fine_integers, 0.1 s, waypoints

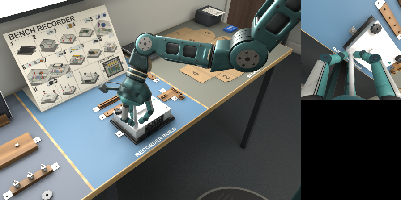R 395 272 889, 0 -1 -100, 22 -97 1, 17, tips 0 -17 152, 14 8 152, -14 8 153. Base. Camera -83 643 1486, 56 -51 -65, -67 -74 1
39479,27224,88901,31119,3524,-30,1672,0,-1694,15242,1427,824,15209,-1435,828,15253,0,0,0

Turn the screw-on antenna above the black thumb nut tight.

39567,27280,88869,29259,11355,-72,1591,0,-1617,15242,1353,766,15206,-1493,804,15253,-82,0,1
